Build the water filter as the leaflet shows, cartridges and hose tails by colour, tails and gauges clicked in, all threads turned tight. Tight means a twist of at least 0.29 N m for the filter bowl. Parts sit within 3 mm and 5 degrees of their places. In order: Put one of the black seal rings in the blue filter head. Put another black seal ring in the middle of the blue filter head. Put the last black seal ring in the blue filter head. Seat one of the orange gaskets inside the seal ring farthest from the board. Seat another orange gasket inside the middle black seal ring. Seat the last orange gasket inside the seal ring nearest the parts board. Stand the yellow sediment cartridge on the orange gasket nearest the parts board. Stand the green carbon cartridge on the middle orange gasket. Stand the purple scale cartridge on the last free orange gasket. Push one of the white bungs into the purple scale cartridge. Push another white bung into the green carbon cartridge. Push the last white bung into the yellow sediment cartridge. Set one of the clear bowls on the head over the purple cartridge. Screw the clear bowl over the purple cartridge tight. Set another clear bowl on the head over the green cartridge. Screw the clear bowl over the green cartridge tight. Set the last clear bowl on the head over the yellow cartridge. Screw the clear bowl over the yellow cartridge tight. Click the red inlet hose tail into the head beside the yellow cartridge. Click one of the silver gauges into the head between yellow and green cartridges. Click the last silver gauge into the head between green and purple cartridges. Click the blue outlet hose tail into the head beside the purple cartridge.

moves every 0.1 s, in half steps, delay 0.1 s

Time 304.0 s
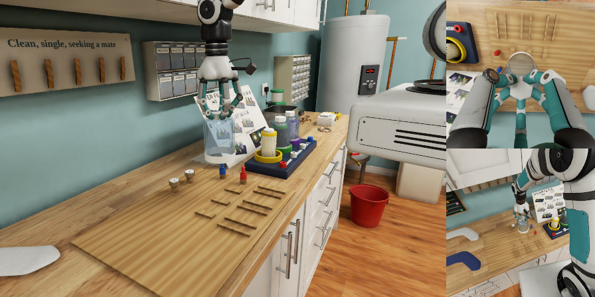C520 R496538434500600500400500492034t500476645i523492645m515520646r485521646l477492646e565415392

R566468578
R566470578500502498500
R566472580
R566476582502502500500
R564482584502502500500
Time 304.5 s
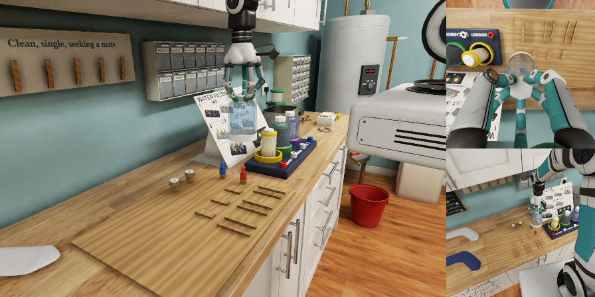C520 R514531456500600499400500493034t500476645i523492645m515520646r485521646l477492646e575412396

R564488584
R566494582
R564500582
R560504577
R550504567
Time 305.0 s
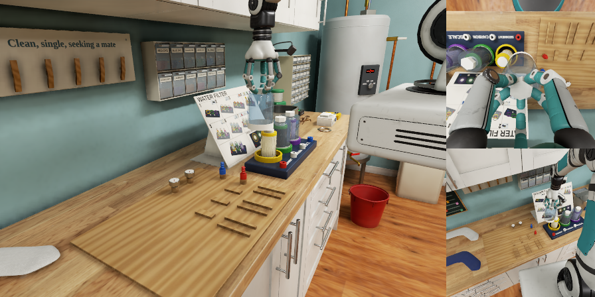C520 R531529479500600500400500494034t500476645i523492645m515520646r485521646l477492646e579414405

R541502552
R528502536i473510483r515471480l531514478
R517500521
R510498509
hold
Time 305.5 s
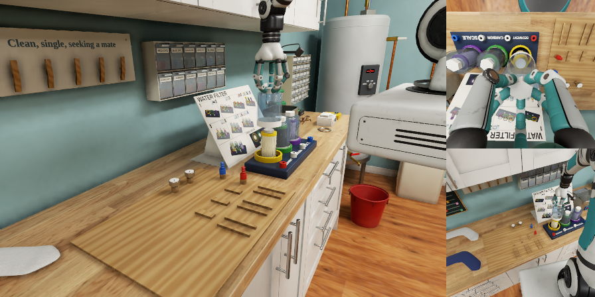C520 R539530490500600500400500494034t500476645i523493645m515520646r485521646l477492646e580417412

hold
hold
hold
hold
R500498496
hold
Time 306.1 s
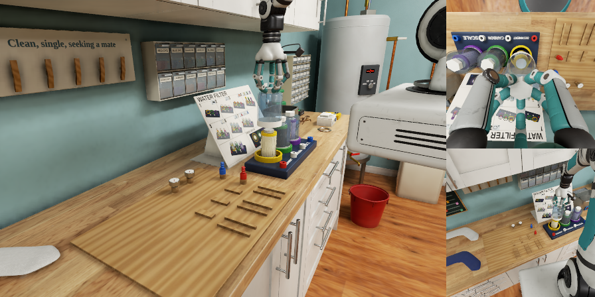C520 R539531490500600500400500494034t500476645i523493645m515520646r485521646l477492646e581417412

hold
hold
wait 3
R502512498
R504532498504500502500
R506554492510500505500t501520489i473509483r515471480l531515477
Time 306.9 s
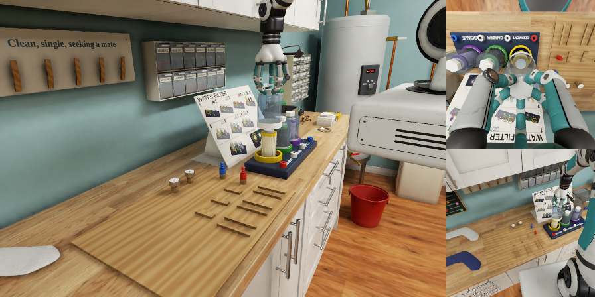C520 R539533489500600500400500494034t500476645i523493645m515520646r485521646l477492646e580417412

R509568486514500507500
R509578486512500507500
R506576492508500504500
R504560496
R502538498
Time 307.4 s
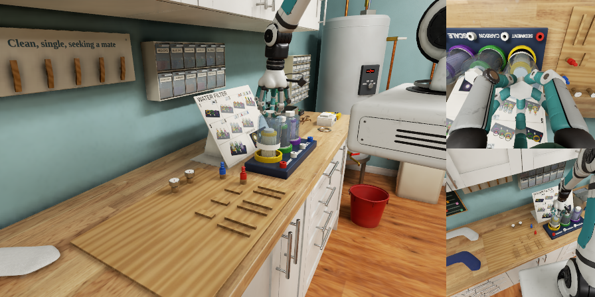C520 R540553488496599509400496494034t500476645i523492645m515520646r485521646l477492646e578420416

R502520498
R502510498
R502504498
hold
R504498496
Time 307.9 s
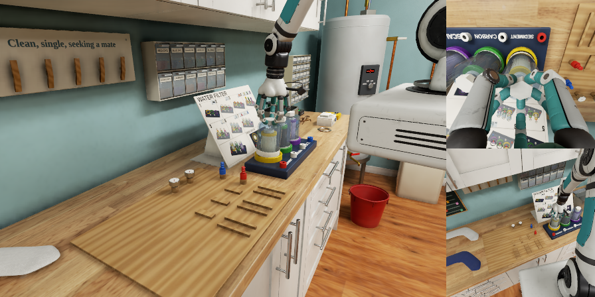C520 R540558487495599509400496494034t500476645i523492645m515520646r485521646l477492646e576422419

R504498494
R504498494
hold
R502498498498500500500
R502498500
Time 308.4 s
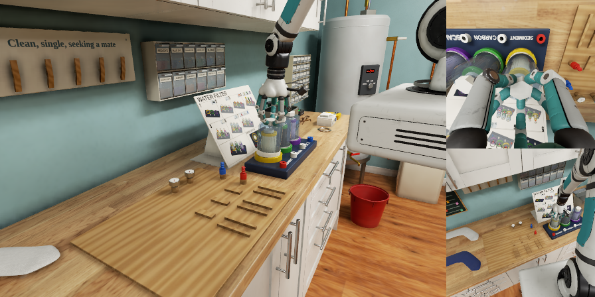C520 R540558487496599509400496494034t500476645i523492645m515520646r485521646l477492646e577422419

R500498504496500498500t501519489i474509484m482477482r514470480l531516477
R500500504494500498500
R498500504494500498500
R498500506494500498500
R498500506494500498500
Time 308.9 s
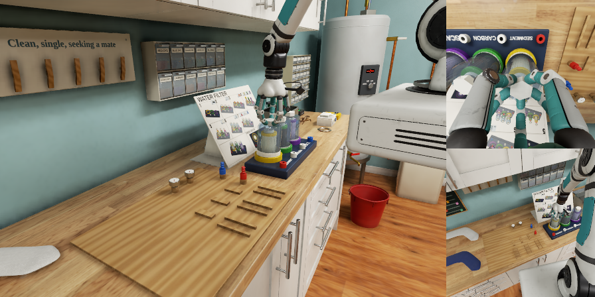C520 R540559488497600505400498494034t500476645i523493645m515521646r485521646l477492646e576424421

R500500506494500498500
R500500504494500498500
R500498502496500498500t500520489i472509482m483475481r519474480l531511480
R498500502
R498500502
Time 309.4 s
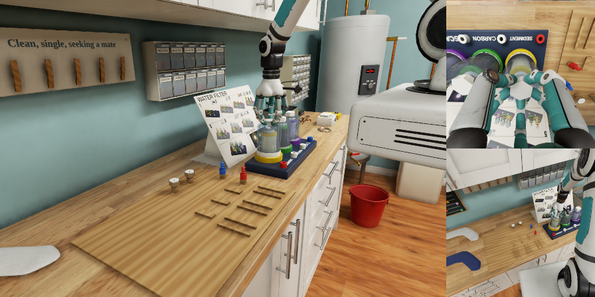C520 R539559489500600500400500494034t500476645i523493645m515520646r485521646l477491646e574426424

hold
hold
R498500502498526500500t500520489i473509482m482477482r517474482l529511481
R498500502498556500500
R500500502500582500500t500519489i473510483m482478483r515475483l528511482
R500500500502598500500
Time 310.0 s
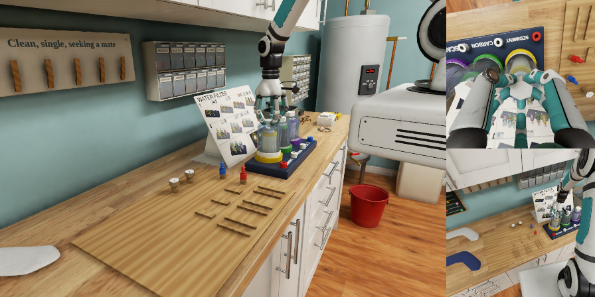C520 R539559489500600499401500514034t500475645i523492645m515520646r486521646l477491646e574427424

R498500500500606500500
R498500502500608502500
R500500502500608502500
R498500502500608500500i474511483m482479484r514475484l528511483
R498500502500608500500
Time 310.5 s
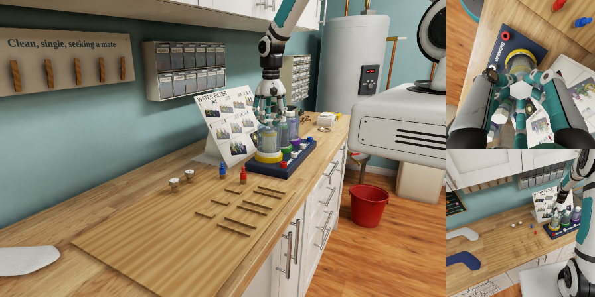C520 R539559489500600500456500590034t500475645i523492645m515520645r486521646l477491646e574427424

R498500502502606502500
R498498502502606502500
R500498502502608502500
R500498502500608500500
R500498502500608500500
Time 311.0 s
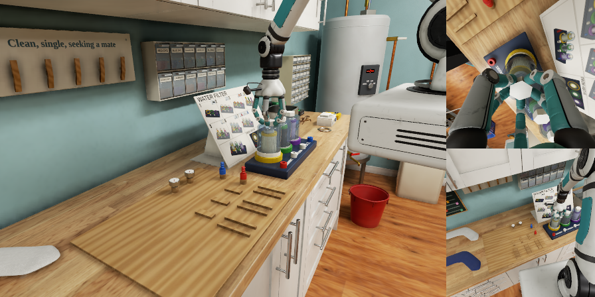C520 R539560489500600500552500586034t500475645i523492645m514520645r485521646l476491646e574427424

R500498502502608502500
R500498502504608502500
R500498502502608500500
R500498502502606500500
R500498502502606500500
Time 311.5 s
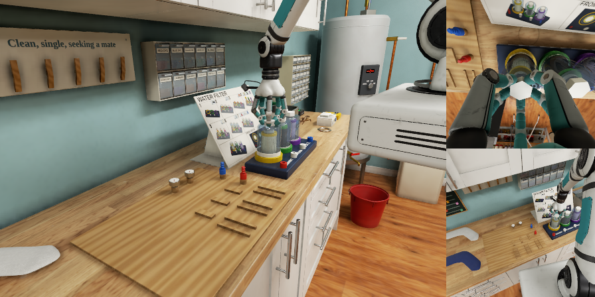C520 R539560489501600499600499502034t500476645i523493645m514521646r485521646l476491646e574427424

R502498502502604502500
R502498502502590502500
R502498502502570500500
R502498500502540498500
Rt500518490i474508484m484478484
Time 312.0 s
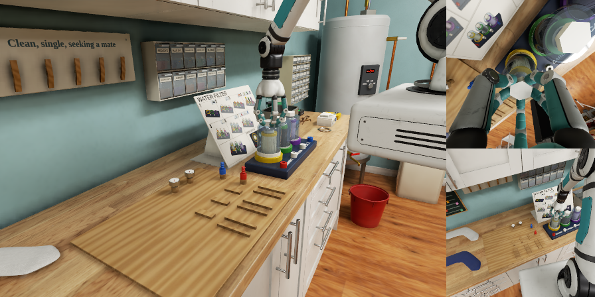C520 R539560489500600499567499426034t500476645i523493645m514521646r485521646l476491646e574427424

R502498500502502500500
hold
Rt500514493i480507488m487483488r511480488l522509487
R502496500t500505498i493502497m495494497r504493497l508503497
R502492500t500499500i501500500m500500501r500500501l500500501
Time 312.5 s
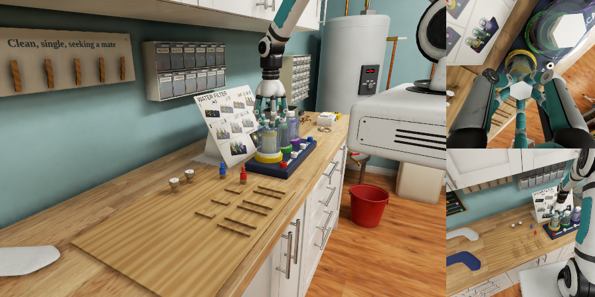C520 R539560489500600499562500422035t500476645i523493645m514521646r485522646l476491646e574427424

R502490500m501500500r500501500l499500500
R502488500t500500499m500500499r500500499
R502490498t500499500i500500499m500500499l500500499
R502492498500496500500t500497500i503499500m501502499r499501499l498499499
R502494498500474500500t500494500i507498500m504505499r496504499l493498499
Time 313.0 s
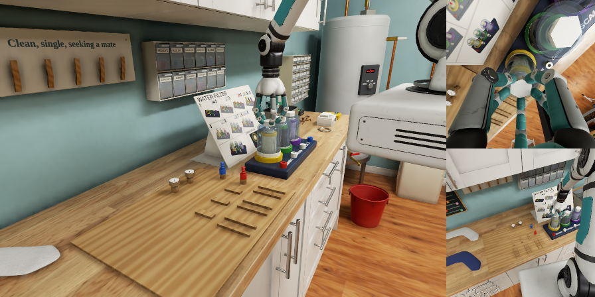C520 R539558489500600500563500422040t500473645i525492645m516522646r484524647l474490647e574426423

R502496500500446500500t500494501i507497501m504505500r495505500l492499499
R502500498500420500500t500495501i505498501r497503500l495499500
R502500498500404500500
R502500498500396500500m501501501l500500501
R502498498500396500500
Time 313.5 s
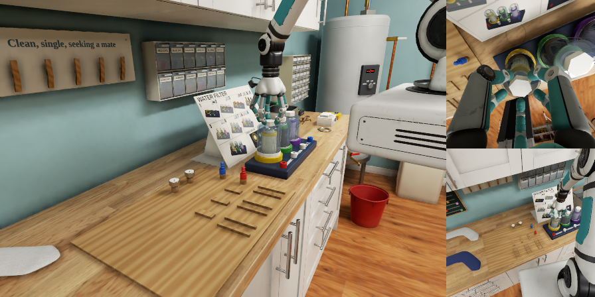C520 R539558489500600500597500477052t500466646i532490646m520527646r480528646l467489646e574426423

R502498498500396500500
R502498500500396500500i501500500
R502500500500396500500
R502500500500396500500
R502500498500396500500
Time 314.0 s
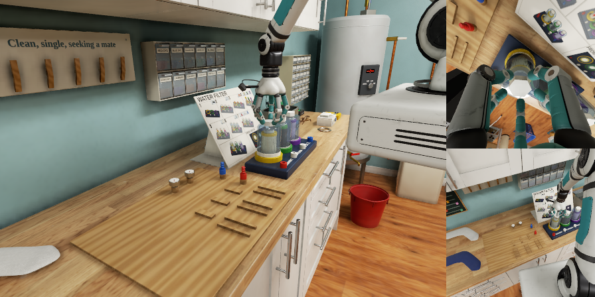C520 R539558489500600500572499569053t500466646i533490646m520528647r480528646l467489647e574426423

R502498498498396500500
R502498498498394500500
R502498500500394500500
R502500498500396500500
R502500498500396500500
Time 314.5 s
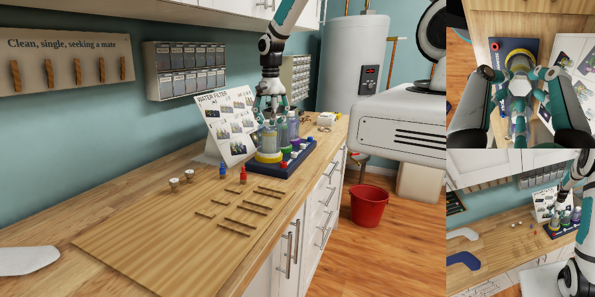C520 R539558489500600500481500598053t500466646i533490646m520528647r480528646l467489647e574426423

R502498498500396500500
R502498500500396500500
R502498498500396500500
R502500498500396500500
R502498498500396500500
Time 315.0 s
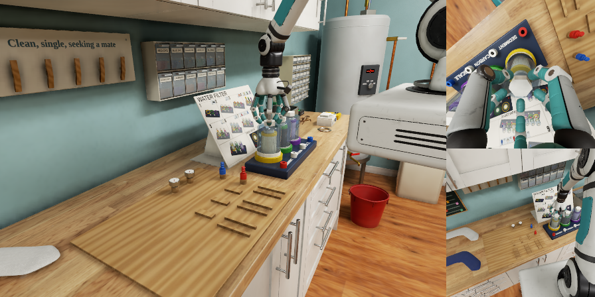C520 R539558489500600500408500538053t500466646i533490646m520528647r480528646l467489647e574426423

R502498500500396500500
R502498500500396500500
R502500498500396500500
R502500498500396500500
R502498498500396500500
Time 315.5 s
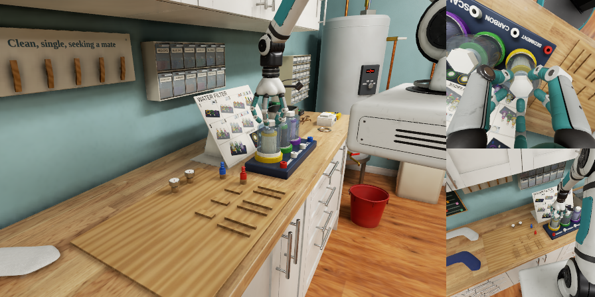C520 R539558489500600500417500444053t500466646i533490646m520528647r480528646l467489647e574426423

R500498498500396500500
R500498498500396500500
R502500500500396500500
R502500500500406500500
R502498498500424500500
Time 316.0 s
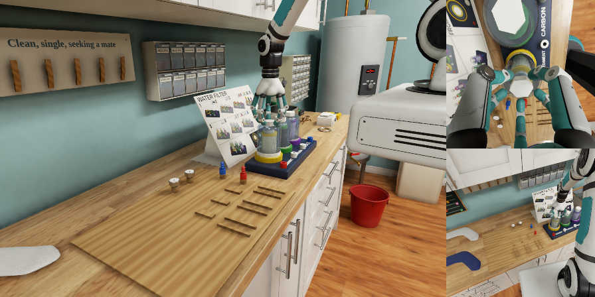C520 R539559489500600500500500400053t500466646i533490646m520528647r480528646l467489647e574426424

R502498498500452500500
hold
R502498498500496502500
hold
hold
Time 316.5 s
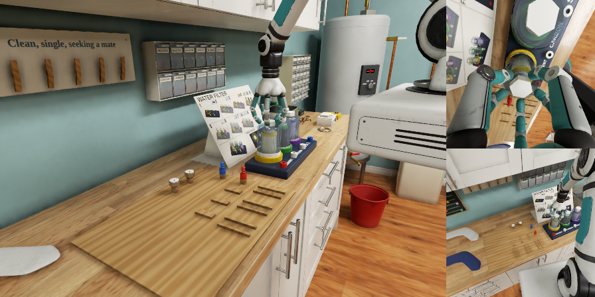C520 R539558489500600500530500405053t500466646i533490646m520528647r480528646l467489647e574426423

R502500500m499499500l501501500
R502502500t500503500i496501500m497496500r502497500l505502500
Rt500504500m497496500r503496500l506502500
R502500498t500504500i496501500m497496500l506502500
R502502498t500504500i495501500m497495499r503496500l506502499
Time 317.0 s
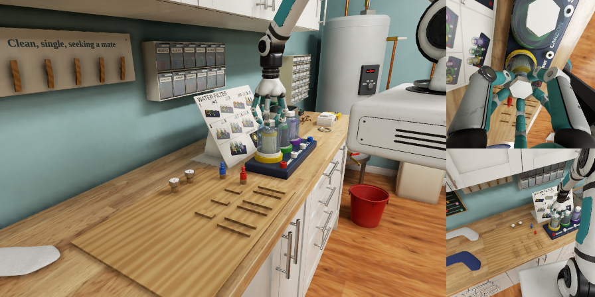C520 R539559489500600500530500405046t500469646i530490646m518525647r482525646l471491647e574426424

R502502498500504500500t500504500i496501500m500499499r503496500l506502499
R502500500500526500500t500504500i496501500r503496500l505502500
R502498500500552500500t500504500i495502500m500501500r503496500l500501500
R502500498500578500500t500504500i500501500m500501500r500499500l500499500
R502500498500594500500t500503498i494503497m497496498r503495497l507501497
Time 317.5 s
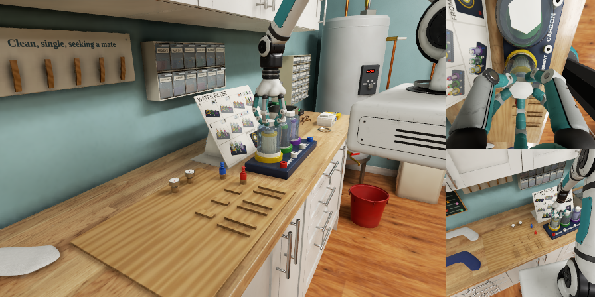C520 R539559489500600500502500400039t500474647i526490647m518524646r485522647l475493647e574427424

R502500498500600500500t500510495i483507491m490487493r510485491l518505491
R502500498500602500500t500518490i473510484m484479486r516477484l527508484
R502498498500604500500t500519489i471511482m484478485r517476482l528509482
R502498498500604500500r516476483
R500496498500604500500i472512482
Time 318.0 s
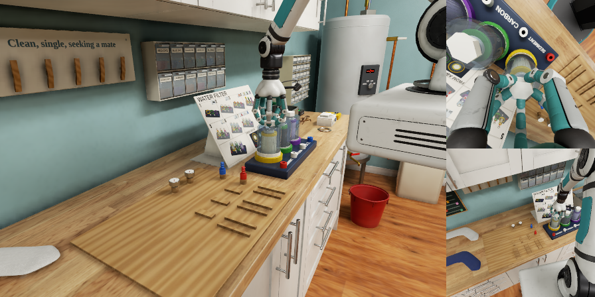C520 R539560490500600500420500441034t500477645i524490646m516522645r486520646l478494646e574427424

R500496498500602500500t500518490m485478486l527508483
R500496498500602500500
R500496498500604500500
R500496498500604500500
R498496498500602500500
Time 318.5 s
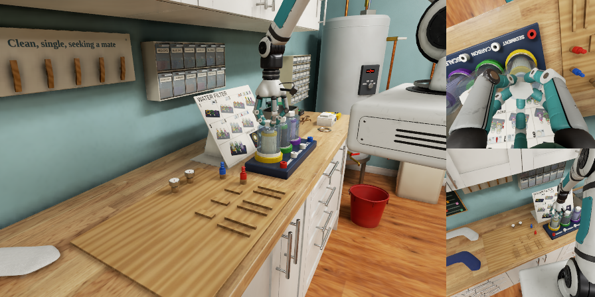C520 R540560489500600500406500534034t500476645i524490646m516522645r486520646l479493646e574427424

R498496500502602500500
R498496500502602500500
R498496500500602502500
R498496500500604502500
R498496502502604500500i472513482m487478486r516477484l527509483
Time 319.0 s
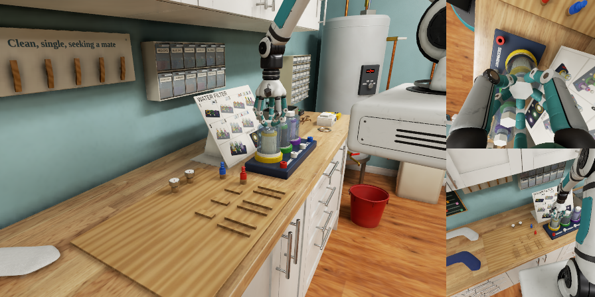C520 R539560489500600499474500597034t500476645i524490646m515522645r486520646l478493646e574427424

R500496502502602500500
R500496502500602502500
R500496502500604502500
R500496502502604500500
R500496502502602500500
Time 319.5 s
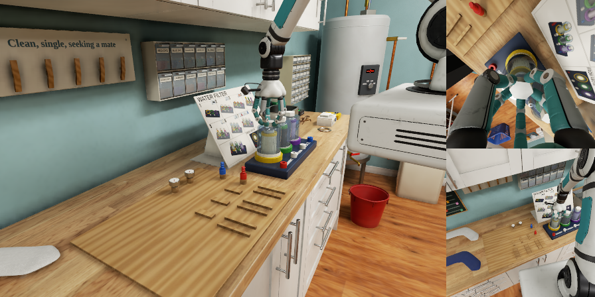C520 R539560489500600500566500575034t500476645i524490646m516522645r486520646l478493646e574427424

R502496504500602500500
R502496504500604500500
R502496502502604500500
R502496502502602500500
R504496502500602500500
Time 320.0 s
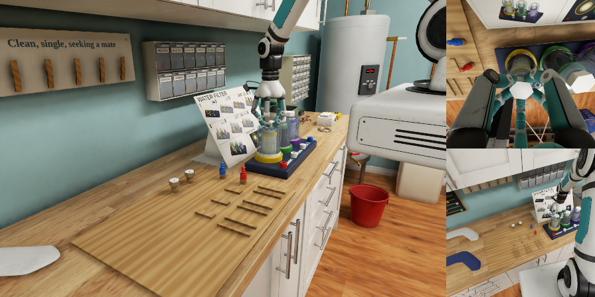C520 R539560489500600500599500488034t500477645i524490646m516522645r486520646l478493646e574427424

R504496502500600500500
R504496500502586500500m488477486
R504496500502566500500
R504496500500536500500
R504496500500512500500
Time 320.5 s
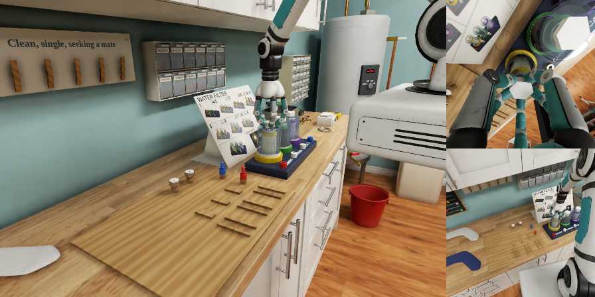C520 R539561489500600500563500422034t500477645i524490646m516522645r486520646l478493646e574427424

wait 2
R504494500t500509496i485508493m493488494r509488493l514505493
R504492500t500501500i499500500m500499500r500499500l501500500
R504490498t500499500i501500500m500501500r499500500l499500500
R504488498r500500499
R504488500t500500499m500500499r500500499l500500499
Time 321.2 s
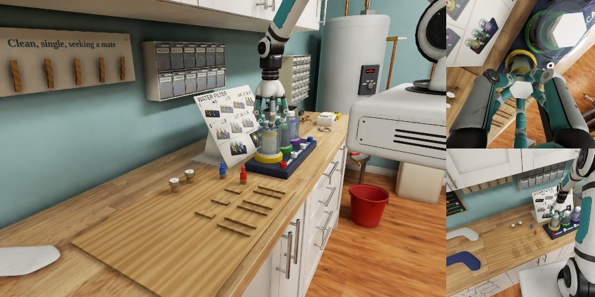C520 R539560489500600500561500421037t500474646i526489647m517523646r485521647l477493647e574427424

R504490500500496500500t500500499i500500499m501500499r500501499l500500499
R502494498500474500500t500496499i504499499m503503500r498504500l497499499
R502498498500448500500t500492500i507499500m505506501r496507500l491497499
R502500498500424500500t500493501r496506501
R502500500500406500500i504501501m502503501l494498501
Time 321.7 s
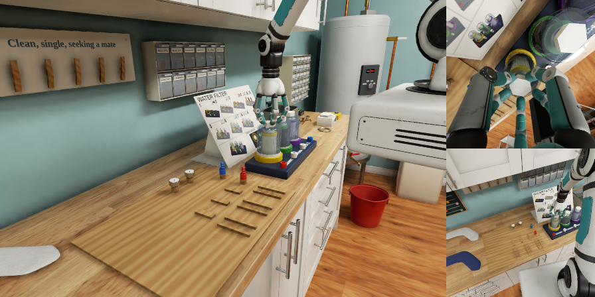C520 R539558489500600500576500435045t500470645i529489646m519526645r483525646l473492646e574426423

R502500500500398500500m500500501r499501500l498499501
R502498498500396500500
R502498498500398500500
R502498498500398500500
R502500498500398500500
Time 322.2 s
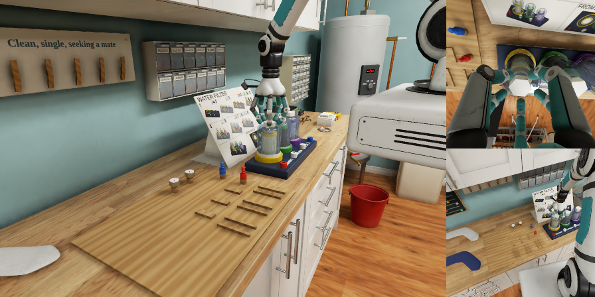C520 R539559489500600500597500522053t500466646i533489647m520528647r480528646l467490647e574426423

R502500500500398500500
R502498500498396500500
R502498498498396500500
R502498498500398500500
R502498498500398500500
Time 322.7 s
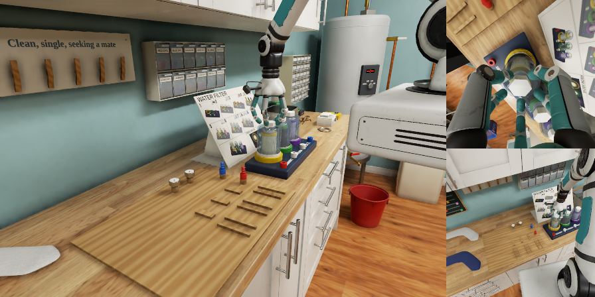C520 R539559489500600500536500593053t500466646i533489647m520528647r480528646l467490647e574426424

R502498498500398500500
R502500500500398500500
R502500500500398500500
R502498498500396500500
R502498498500396500500
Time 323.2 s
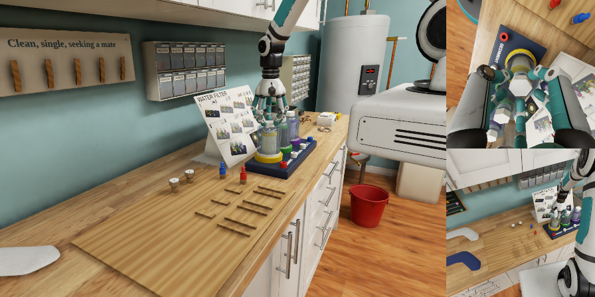C520 R539559489500600500443500582053t500466646i533489647m520528647r480528646l467490647e574426424

R502498498500398500500
R502500500500398500500
R502500500500398500500
R502498498500398500500
R502498498500398500500
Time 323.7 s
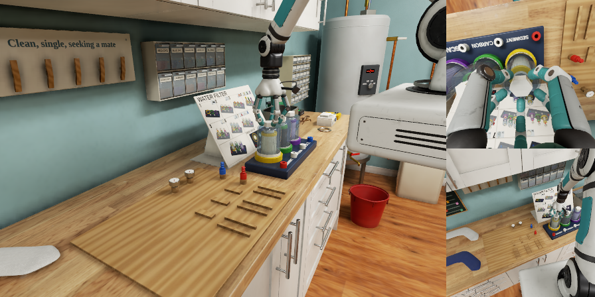C520 R539559489500600500400500499053t500466646i533489647m520528647r480528646l467490647e574426424

R502498498500396500500
R500500498500396500500
R500500498500398500500
R502498498500398500500
R502498500500398500500
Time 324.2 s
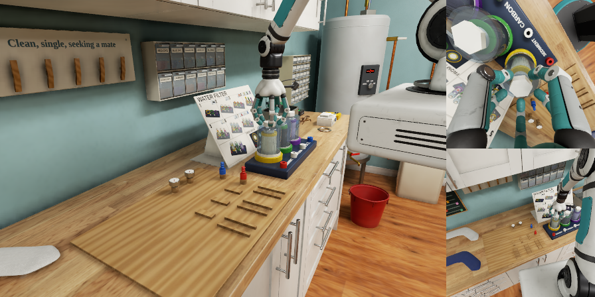C520 R539559489500600500445500416053t500466646i533489647m520528647r480528646l467490647e574427424

R502498500500400500500
R502498498500414500500
R502498498500434500500
R502498498500464500500
R502500498500488502500
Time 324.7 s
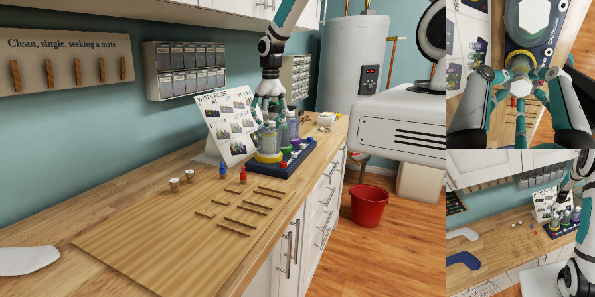C520 R539559489500600500525500403053t500466646i533489647m520528647r480528646l467489647e574427424

hold
hold
R502498500t500501500i498501500m499498500r500499500l502500500
R502500500t500504500i494502500m497496500r502496500l505501500
Rt500504500m497496500
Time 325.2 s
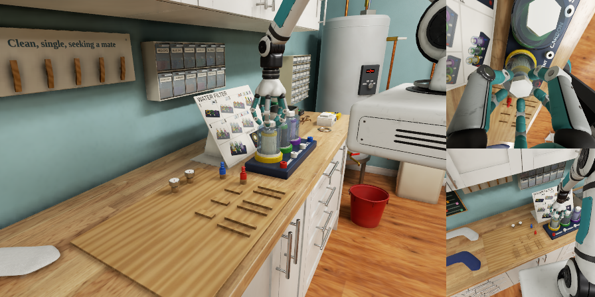C520 R539559489500600500531500405051t500467646i532490647m520527647r480527646l468490647e574427424

R502502498t500504500i494502500m497496500r502497500l505502500
Rt500504500i494502500m497496500r503497500l505502500
R502500498500504500500t500504500i494502500m497496500r503497500l505502500
R502500500500526500500t500504501i494502500m497496500r503497501l505502500
R502500498500552500500t500499500i499500499m496495499r502496500l500500499
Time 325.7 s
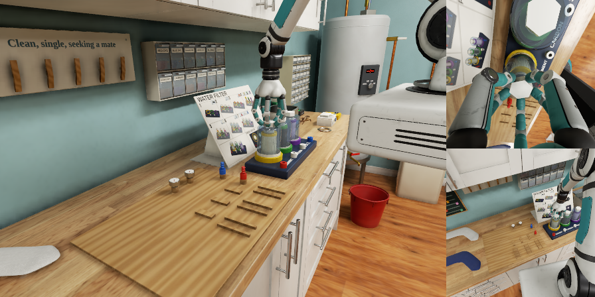C520 R539560489500600500527500404039t500472647i525492648m516522647r484523646l473492647e574427424

R502500498500578500500t500504498i492503496m496495497r502495498l507501497
R502500498500596500500t500512494i481507490m489486491r509486492l519504491
R502500500500602500500t500520490i472511483m483479484r515479485l529508484
R502498500500602500500t500521489i470511481m482477482r516477483l532508481
R500498500500602500500
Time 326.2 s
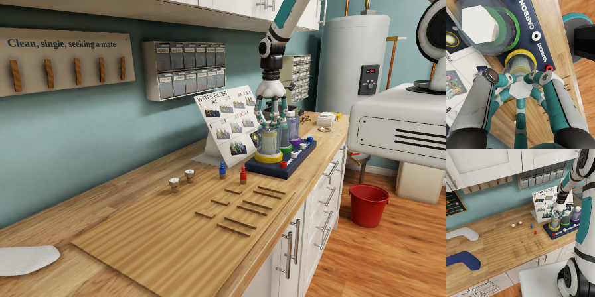C520 R539560489500600500449500414034t500475646i523492647m515519646r486521646l474494646e574427424

R500498500500602500500l531505481
R500498500500604500500l531505482
R502498500500604500500m482478483
R502498500500602500500
R502498500500602500500
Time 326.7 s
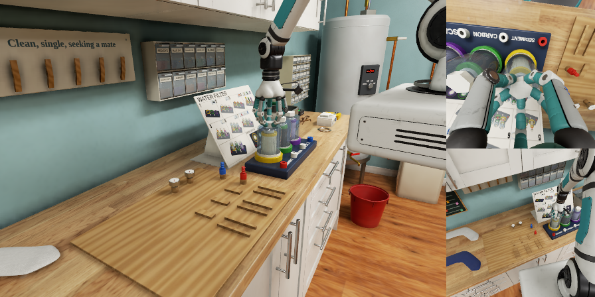C520 R539561489500600500400500494033t500475646i523492647m515519646r486521646l474494646e574427424

R502498500500604500500
R502498500500604500500i471511481l532504481
R502498500500602502500
R502498500502602502500
R502498500500604500500l531503482
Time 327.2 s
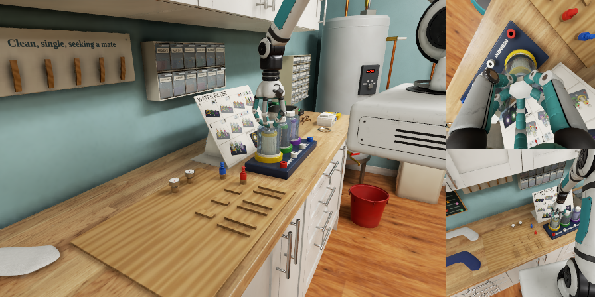C520 R539561489500600500439500579033t500475646i523492647m514519646r486521646l474494646e574427424

R502498500500604500500i472511481m482479483r514477483
R502498500500602500500
R502496500500602500500
R502496498502604500500
R502496498502604500500
